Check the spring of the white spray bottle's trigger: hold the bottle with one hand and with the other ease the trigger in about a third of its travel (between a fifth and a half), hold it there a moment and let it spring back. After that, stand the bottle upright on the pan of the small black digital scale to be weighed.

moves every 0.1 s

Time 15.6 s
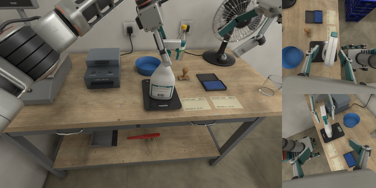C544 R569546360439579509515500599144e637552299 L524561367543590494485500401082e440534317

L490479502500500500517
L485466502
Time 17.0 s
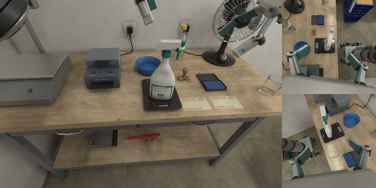C544 R569546360439579509515500599144e637552299 L508528369543590494485500401144e440508310

hold
hold
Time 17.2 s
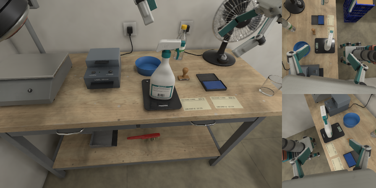C544 R569546360439579509515500599144e637552299 L508528369543590494485500401144e440508310

hold
hold
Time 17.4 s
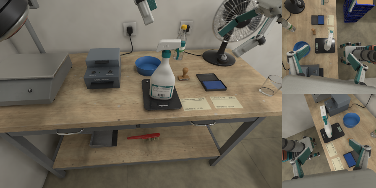C544 R569546360439579509515500599144e637552299 L508528369543590494485500401144e440508310

done
